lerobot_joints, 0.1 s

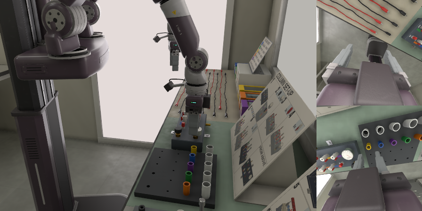R joints 14 34 48 72 1 25 2, 452 -286 903, 1 0 -100, -29 -96 -1, 36. L joints 5 31 25 98 0 26 -5, 444 219 984, 0 0 -100, 0 -100 0, 94. Torso joints 814. Base. Camera 294 -1039 1297, 5 92 -38, 100 -6 -1
{"right_j1.pos": 14.1, "right_j2.pos": 34.1, "right_j3.pos": 48.2, "right_j4.pos": 71.8, "right_j5.pos": 0.7, "right_j6.pos": 25.4, "right_j7.pos": 1.8, "right_grip.pos": 38, "left_j1.pos": 4.6, "left_j2.pos": 30.7, "left_j3.pos": 25.0, "left_j4.pos": 97.8, "left_j5.pos": 0.1, "left_j6.pos": 26.5, "left_j7.pos": -4.7, "left_grip.pos": 100, "t1.pos": 814.2, "forward.pos": 0.0, "left.pos": 0.0, "turn_left.pos": 0.0}

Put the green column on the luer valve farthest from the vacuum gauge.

{"right_j1.pos": 21.6, "right_j2.pos": 35.8, "right_j3.pos": 47.8, "right_j4.pos": 70.8, "right_j5.pos": -0.2, "right_j6.pos": 25.1, "right_j7.pos": -4.9, "right_grip.pos": 38, "left_j1.pos": 4.6, "left_j2.pos": 30.7, "left_j3.pos": 25.0, "left_j4.pos": 97.8, "left_j5.pos": 0.0, "left_j6.pos": 26.5, "left_j7.pos": -4.6, "left_grip.pos": 100, "t1.pos": 814.2, "forward.pos": 0.0, "left.pos": 0.0, "turn_left.pos": 0.0}
